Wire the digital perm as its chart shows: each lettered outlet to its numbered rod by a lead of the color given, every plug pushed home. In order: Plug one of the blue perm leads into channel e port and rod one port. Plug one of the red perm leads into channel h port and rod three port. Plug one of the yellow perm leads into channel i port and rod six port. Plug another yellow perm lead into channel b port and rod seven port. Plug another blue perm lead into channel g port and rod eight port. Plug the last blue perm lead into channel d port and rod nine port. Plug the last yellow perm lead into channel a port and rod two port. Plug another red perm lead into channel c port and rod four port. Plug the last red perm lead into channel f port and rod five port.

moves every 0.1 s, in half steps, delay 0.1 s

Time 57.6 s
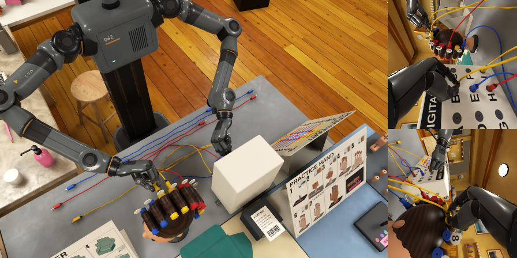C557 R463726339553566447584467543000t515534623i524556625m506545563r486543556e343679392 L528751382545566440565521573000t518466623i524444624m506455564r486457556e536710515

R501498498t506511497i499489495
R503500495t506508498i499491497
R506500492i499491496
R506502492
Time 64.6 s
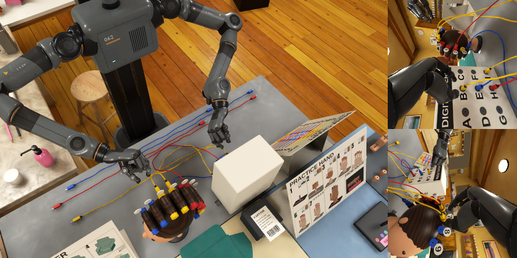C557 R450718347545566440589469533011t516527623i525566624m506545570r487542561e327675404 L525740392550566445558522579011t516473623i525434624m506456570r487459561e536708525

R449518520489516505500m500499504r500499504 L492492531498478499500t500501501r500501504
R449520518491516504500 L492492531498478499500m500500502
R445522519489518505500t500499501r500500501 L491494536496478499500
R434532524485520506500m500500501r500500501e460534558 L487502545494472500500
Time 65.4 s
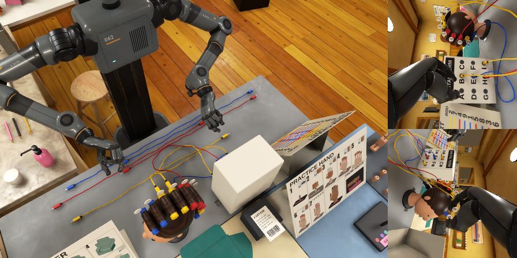C557 R424728356520556419598481511012t516526624i525566624m506544575r487540567e311690427 L521740410567564462525529593012t516474624i525434624m506456575r487460566e527721535

R396568530494550502500 L476530581494452500500
R404568528501554498500 L475536583498450499500
R415566523507554494500 L476544587502450499500e441542518
R426566518510554491500 L474550590507452502500e443536517
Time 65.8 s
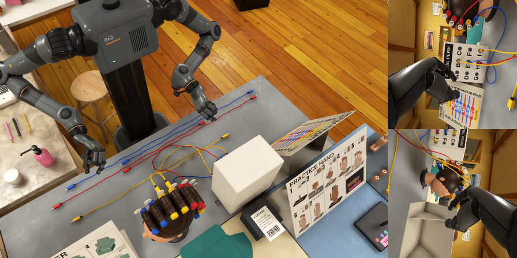C557 R398743362486552416595482473012t516526624i525566624m506544575r487540567e310712460 L516747431577563488487533594012t516474624i525434624m506456575r487460566e511734542

R432564516511554489500e544562579 L474556590509454504500e441532520
R432562516511554489500e547556568 L474560590512454505500e439530520
R434560516511552489500 L476562589514456505500e441524518
R433562514510552491500 L484562579511458503500e435524521
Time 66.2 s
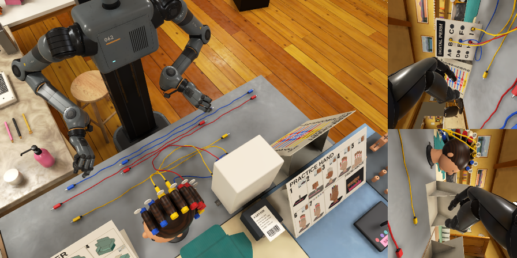C557 R382756366460560431575479437012t516526624i525566624m506544575r487540567e319723475 L511759451573566517455527585012t516474624i525434624m506456575r487460566e499739547

R432566510508552492500 L495558566509460502500e421524523
R437562504507546494500 L502548547507468502500e420520517
R448554497504536499500 L506536531504476501500e440512510
R463542493502526501500 L509526518502484499500e469506502
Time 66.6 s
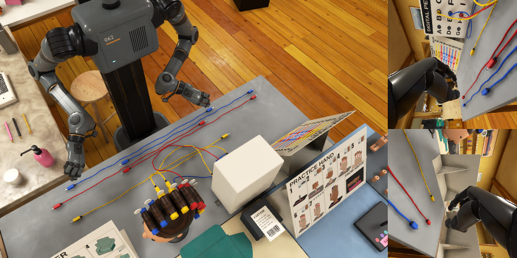C557 R368768368444566450550479416012t516526624i525566624m506544575r487540567e327729480 L510769464565566537436522573012t516474624i525434624m506456575r487460566e487743551

R480526493501516502500 L508516508500490500500
R490514494501508502500 L507508502
R495506495500504500500 L503504503500498500500
R498504499500502500500 L501502502
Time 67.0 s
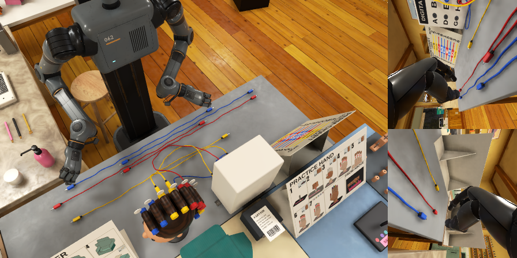C557 R363774367437565459539480410012t516526624i525566624m506544575r487540567e331733479 L512773466561566543429521568012t516474624i525434624m506456575r487460566e483744551

hold
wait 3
R500498500
hold
R500498500
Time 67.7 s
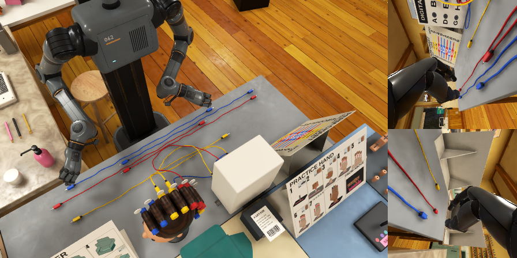C557 R362775367436565459538480410012t516526624i525566624m506544575r487540567e331734479 L512773467561566544429521567012t516474624i525434624m506456575r487460566e483744551

hold
hold
hold
R496526501 L505526503
R494554502498498501500 L507554504500502500500
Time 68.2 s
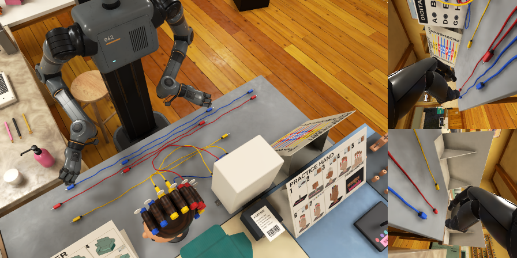C557 R362776367436565459538480410012t516526624i525566624m506544575r487540567e332734479 L512775467561566544429521567012t516474624i525434624m506456575r487460566e483744551

R494572500 L509570504
R496574499 L507572504500502500500
R498562501 L505560503
R500542500 L502542501
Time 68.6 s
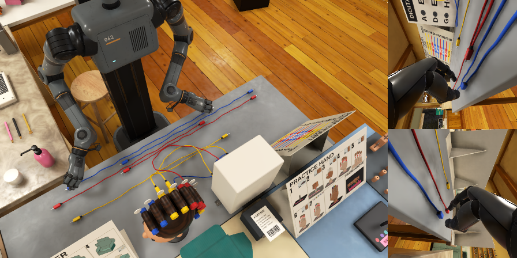C557 R361790367436565458539480410012t516526624i525566624m506544575r487540567e334735478 L514788467562565543430521568012t516474624i525434624m506456575r487460566e482744551

R500520500 L500522500
hold
hold
Lt502500500
R500500500500498500500t501504500i500499501 Lt502496500i500501501
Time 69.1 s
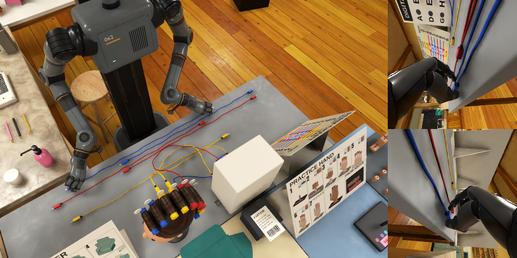C557 R361793367436565458539480410012t516527624i525566624m506544575r487540567e335736478 L514792467562566543430522568012t515473624i525434624m506456575r487460566e482744550

R498502499t501506500i500497501 Lt502494500i500503501
R497502497500498500500t501507499i500496500 L502498499499498498500t501494500i499504500
Rt501506500i500493500 Lt501495500i500506500
R499500498500502500500t500505500i499494500 L500500500500502500500t500495500i499506500
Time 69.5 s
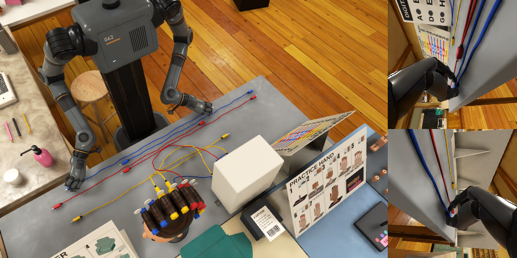C557 R361794367437565457540480411004t516533624i525563625m506544575r487540567e334736477 L514792467562565543430522568005t517468624i525437625m506456575r487460566e482744550

Rt500504500i499494500 L500500500t500495500i500505500
R500498500t501503499i500495498 L500498500t500499499i500502499
R500486500500498500500t502511496i499487495m500500497r500500498 L500486500t501491497i499510496m500500499r500500499
R502470501499496498500t502513495i499487494r500500497e482486503 L498472499500502500500t502483493i498518492m500500497r500500497e510496506
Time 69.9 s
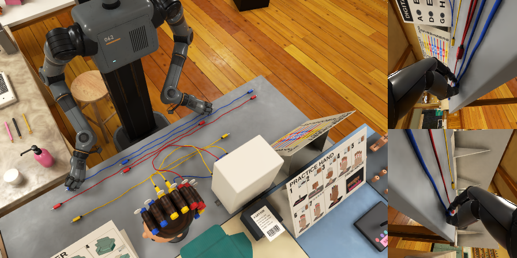C557 R361792366437565457539480410000t516535624i525558625m506544574r487540566e334736478 L514791467563565543431522569000t516465624i525441625m506456574r487460566e482744551

R513450503501486496500t502511496i499490496m500500497 L497460495500512500500t503477491i498523490
R528434503500476492500m500500497r500500497 L497452488499522502500m500500497r500500497
R551422497496468491500m500500497r500500497 L510442475497532505500t506479492m500500497r500500497
R571416487491462490500m500500497 L526438458496540507500m500500497
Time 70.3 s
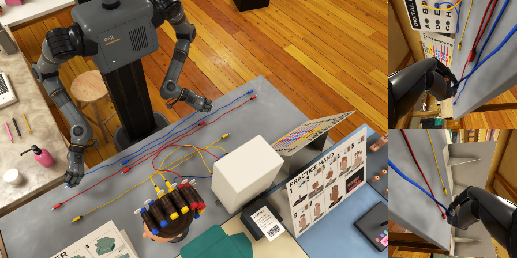C557 R365782367445567450549478416000t515536623i525558625m506544571r487540563e329732479 L513783465566566535439521576000t513463623i524443625m506456571r487460563e486742553

R584416480489458489500m500500497r500500497 L541438446497542511500t508479492m500500497r500500497
R587418477486458487500t503512496i499488495m500500497e468478467 L550442437500544515500e575458509
R587418477484458488500t504514495i499486494m500500497r500500497 L553446434500546515500m500500497r500499497e579454502
R587418477486458487500t504516494i499483493m500500497r500501497 L550452433498546515500e576450498
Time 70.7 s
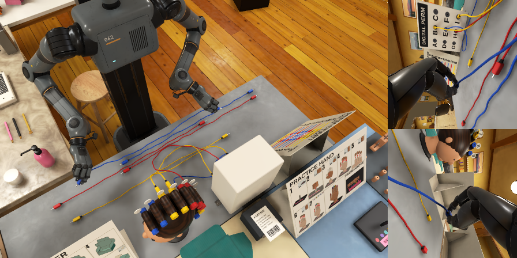C557 R384764362469566431569466437000t515536623i525558625m506544567r487541560e322726474 L522770453568572512464518592000t514463623i524443625m506456568r487460559e499734557

R589420476489456489500t504518493i498481492 L547464428497546513500e570452490
R590424474491456488500t505520492i499479491m500501498r500501499 L544480422495546512500t508479492i498521490m500499498r500499499e565454481
R592428471497456488500t505521492i498478490r500501499 L535502414491546506500
R594430471501456489500t506521492 L526520410490546503500
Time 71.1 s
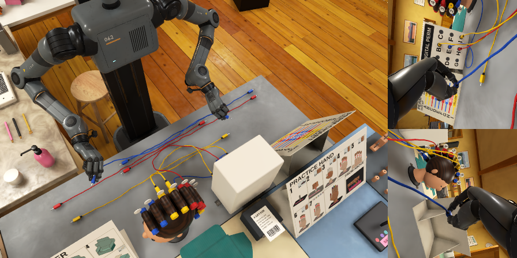C557 R404747357499562421582455464000t515537622i524558625m506545564r487542557e317723461 L532764436562578488495518598000t514464623i524443625m506455565r487458557e514724555

R598432470506456490500r500501499 L518530410487544497500
R599436468510454491500 L516536413484544494500
R600440465511454493500 L517542415484544494500
R602444465511454493500 L520542418484544496500t508478491m500500499r500499499
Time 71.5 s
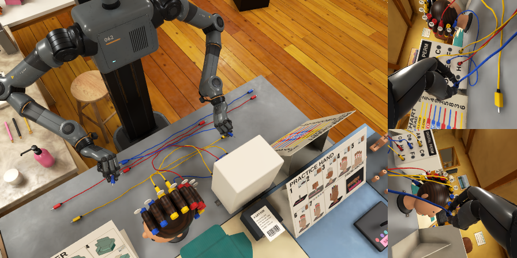C557 R426734350528565429587451490000t514537622i524558625m506545564r486543556e315710434 L535770415556573462528527592000t514464623i524443625m506455564r487458557e519725545

R598458457510456491500 L522540426487542497500
R589474452508458492500 L525538438491536498500
R569494455504466491500 L523532453494528500500
R548506462500474492500 L518524468496520501500t509479491i498522489
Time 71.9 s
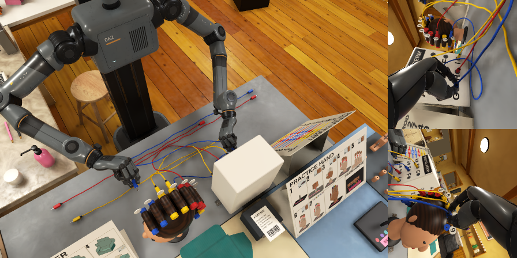C557 R447726342551567445584447513000t514537622i524558625m506545564r486543556e325699410 L539777400545568442553532578000t514463623i524443625m506455563r486457556e521729533

R529512478501484496500t508521492 L510514483498512501500
R515508488501490498500 L506508490500506500500
R507506494t508518494i499481492 L503506495500504500500
Rt507512496i499488495
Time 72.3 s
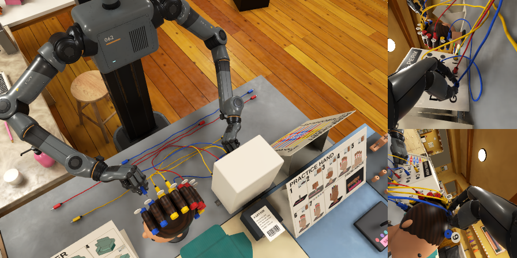C557 R452728337559565452580444522000t515537623i524558625m506545564r486543556e333701403 L541780395540567437559533573000t516464623i524443625m506455563r486457556e522729526

Rt506509497i499490496
R500500500t505509497 L500500500
hold
Rt503510497
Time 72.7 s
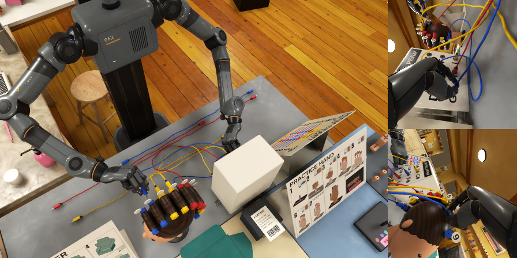C557 R453729337559565452580444522000t518535623i525558625m506545564r486543556e334701402 L541780395539567437560533573000t517464623i524443625m506455563r486457556e522729525

hold
hold
R500500500
R500500500498498499500 L500500500500502500500
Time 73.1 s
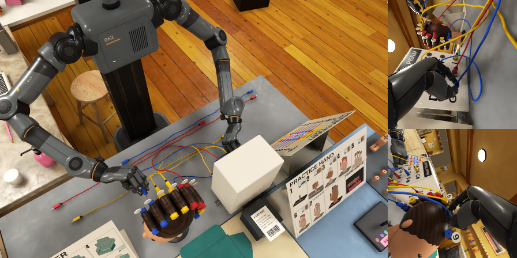C557 R453729337559565452580444522000t518535623i525558625m506545564r486543556e334701402 L541780395539567437560533573000t517464623i524443625m506455563r486457556e522729525

R499500496493486496500 L505498495498508501500
R500500492490474492500 L510498491498512501500
R503498489492478494500 L510500489500510500500
R505500488t502513496i499488495 L508500490
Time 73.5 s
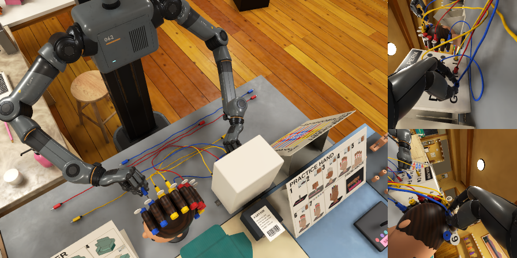C557 R453728336567560456574443534000t518535623i525558625m506545564r486543556e336703402 L542780394535566434564534569000t517464623i524443625m506455563r486457556e523728523

R506500490t501510497i499490496 L504500493
R505498495t502510497 L503500495
R503498495 L505500495
R505500495 L506500492
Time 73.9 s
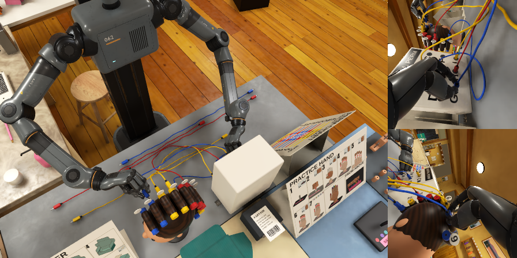C557 R454728334568560457574443536000t517535623i525558625m506545564r486543556e338703400 L543780392535567434565534568000t517464623i524443625m506455563r486457556e524727521

R506502492
R506502492 L503500497
R504500493
Rt502513497i499488496
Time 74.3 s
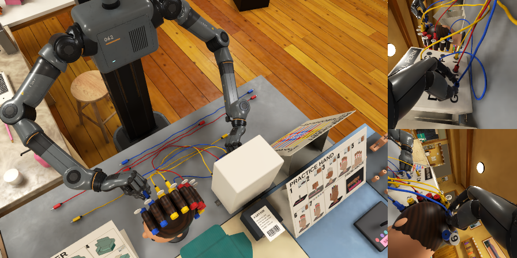C557 R455728333568560457573442536000t517535623i525558624m506545564r486543556e340704399 L544780391535567434565534568000t517464623i524443625m506455563r486457556e524727520

R503502495t502515495i499486494
Rt502517494i498483493
Rt503519493i499481492
Rt503520492i498480491
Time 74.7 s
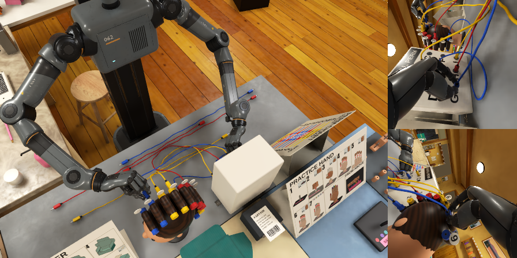C557 R455728333568560457573442536000t516536623i524558624m506545564r486543556e340704399 L544780391535567434565534568000t517464623i524443625m506455563r486457556e524727520

Rt504522491i498478490
hold
hold
R501500498 L503502497
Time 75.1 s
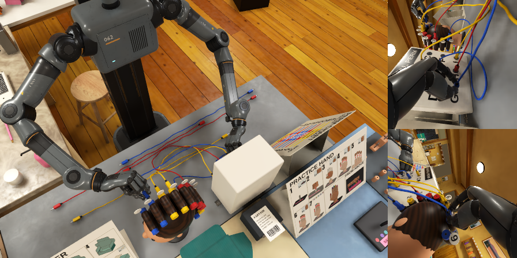C557 R455728333568560457573442536000t516537623i524558624m506545564r486543556e340704399 L544780391535567434565534568000t517464623i524443625m506455563r486457556e524727520

R499500502
R499498504 L503502495
R499496504t506517494i498481492 L503502497
R500496500t506510497i499488495
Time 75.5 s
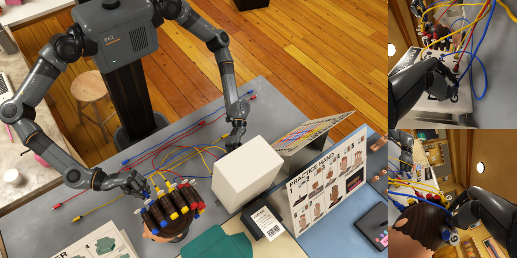C557 R455728334568560457574443536000t514537622i524558624m506545564r486543556e339703399 L544780391535567434565534568000t517464623i524442625m506455563r486457556e524727520

R501498498t506508498i499490497
R505500495
R507502494
R505502495
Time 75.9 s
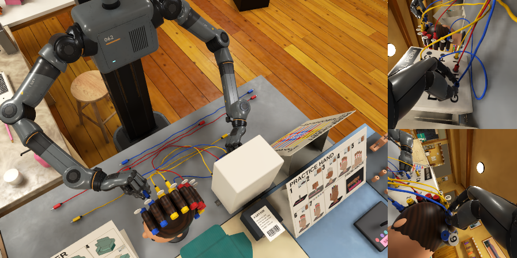C557 R455728333568560457573442536000t517535623i525558625m506545564r486543556e339703399 L544780391535567434565534568000t517464623i524442625m506455563r486457556e524727519

R502502493t502513496i499487495
Rt503515495i499485494
Rt503517494i499483493
Rt503519493i498481492
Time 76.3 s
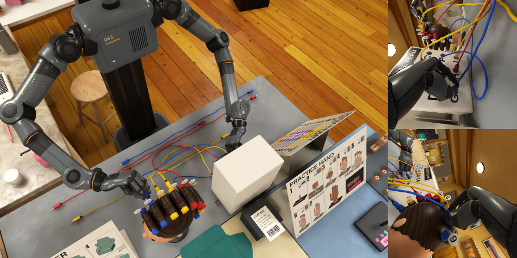C557 R455728333568560457573442536000t517535623i524558625m506545564r486543556e340703399 L544780391535566434565534568000t517464623i524442625m506455563r486457556e524727519

Rt503521491i498479490
Rt504522491i498478490
L503502497
hold
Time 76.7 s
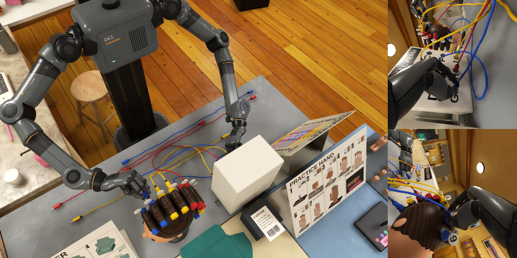C557 R455728333568560457573442536000t515536623i524557625m506545564r486543556e340703399 L544780391535567434565534568000t517464623i524442625m506455563r486457556e524727519

hold
R500502500
R497500505
R497504503t506519493i498481491 Lt506479492
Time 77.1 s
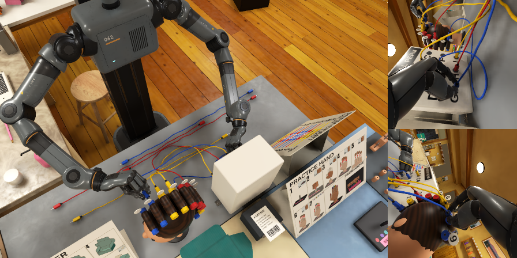C557 R455728333568560457574442536000t515536623i524558625m506545564r486543556e339703399 L544780391535567434565534568000t517464623i524442625m506455563r486457556e524727519

R498506501t506512497i499488495
R501504498t506509497i499490496
R505502495t506509497 L502502499
R505502495i499490496
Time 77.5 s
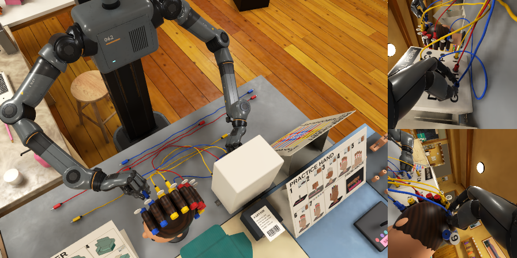C557 R454729333568560457573442536000t517535623i524558625m506545564r486543556e339704399 L544780391535567434565534568000t517464623i524443625m506455563r486457556e524727519

R505502495t503511497
hold
hold
hold
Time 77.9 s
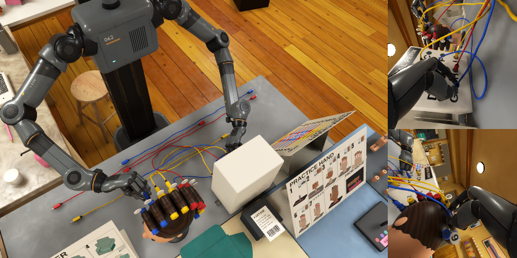C557 R455729332568560457573442536000t518535623i525558625m506545564r486543556e340704399 L544780391535567434565534568000t517464623i524443625m506455563r486457556e524727519

hold
R503500495 L504502499
R506502490 L505502497
R508502490 L507502494
R508502490t502513496i499488496 L506502492
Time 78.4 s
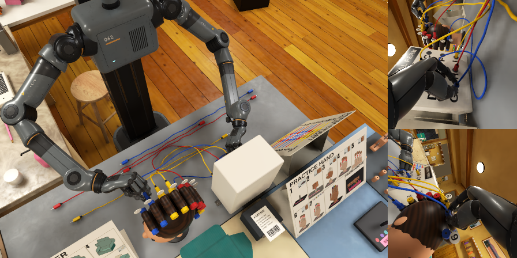C557 R455729332568560457574442536000t518535623i525558625m506545564r486543556e341704398 L544780391535567434565534568000t517464623i524443624m506455563r486457556e524727519

R508502490t503515495i499486494 L508504490
R508504490t503517494i499483493 L510504489
R509504485t503519493i499481492 L513504486
R510506483t503522492i498479491 L514504484
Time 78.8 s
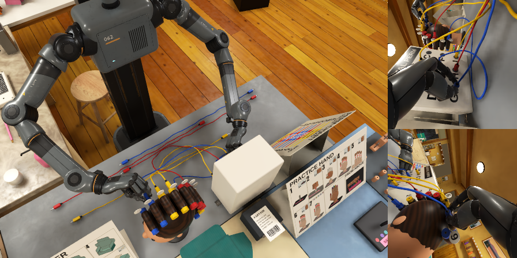C557 R456729331568560457573442536000t517535623i524558624m506545564r486543556e342704398 L544780390534567434565534568000t517465623i524443624m506455563r486457556e524727518

R511506480t503522491i498478490 L516506483
R513506478 L516508483
R513506478 L518508483
R511506480 L520508480
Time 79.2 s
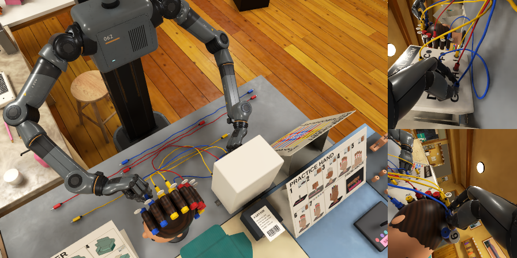C557 R457729330568560457573442536000t517536623i525558625m506545564r486543556e344704397 L545780389534567434565534568000t517465623i524443624m506455563r486457556e524727516

R511506478 Lt502478491i498521490
R511506480 L518508483
R507506488 L513506488
R504504493 L511504493
